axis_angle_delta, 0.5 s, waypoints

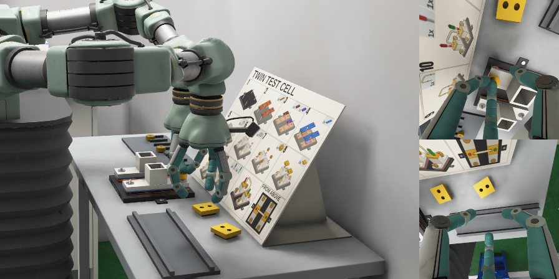R 411 -380 100, 0 1 -100, -61 -79 -1, 55, tips 0 -35 146, 31 17 147, -31 18 147. L 457 -124 59, 2 -1 -100, -67 -75 -1, 25, tips 0 50 147, 6 -2 146, -3 4 143. Base. Camera 10 -1537 535, 32 91 -27, 95 -32 4

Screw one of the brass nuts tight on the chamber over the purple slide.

right position: 0.0 0.0 0.0; gripper: 5.5; thumb: 0.0 0.0 0.0; index: 0.0 0.0 0.0; middle: 0.0 0.0 0.0
left position: -0.3 -0.1 -0.1; rotation: 0.20 0.98 0.04 0.2; gripper: 4.0; thumb: 0.0 -1.8 0.0; index: 1.6 -1.0 0.1; middle: -1.9 -1.6 0.4
base: 0.0 0.0 0.0
